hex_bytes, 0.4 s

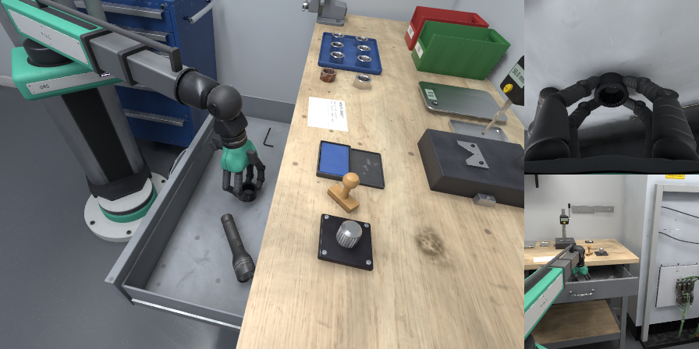R -8 547 452, 21 97 -14, 56 0 83, 31, tips 19 -23 146, 18 23 145, -18 24 145, -18 -24 145. Camera 571, 4 73 68, 100 -6 0

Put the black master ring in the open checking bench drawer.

802800813800800800C9C80E6EB86B7E69898AF7E69828A87E667C8A8
